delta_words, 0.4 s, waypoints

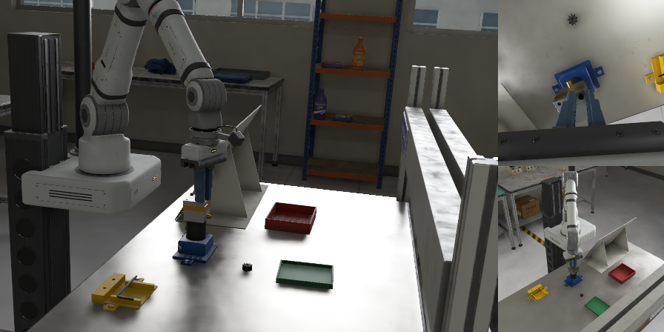R -81 401 1257, 0 100 -1, -51 0 -86, 14. Base. Camera 1349, 1 25 97, 100 -5 0

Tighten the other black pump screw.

R down 1 ccw 47
